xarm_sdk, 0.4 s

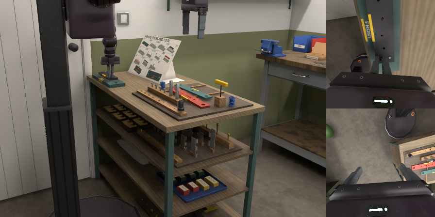R 339 -371 1236, 0 0 -100, 0 100 0, 110. L 236 571 880, 0 -1 -100, 100 -3 0, 9. Base. Camera -157 -1420 1361, 33 89 -33, 94 -34 1
right.set_servo_cartesian([338.5, -370.8, 1236.2, 179.9, -0.1, -180.0])
right.set_gripper_position(850)
left.set_servo_cartesian([235.6, 570.7, 880.1, 180.0, 0.4, 88.1])
left.set_gripper_position(67)
base.move(0.0, 0.0, 0.0)

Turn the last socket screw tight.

right.set_servo_cartesian([338.8, -370.2, 1236.3, 180.0, -0.1, -180.0])
left.set_servo_cartesian([235.8, 572.4, 879.5, 180.0, -0.1, 33.3])
left.set_gripper_position(3)
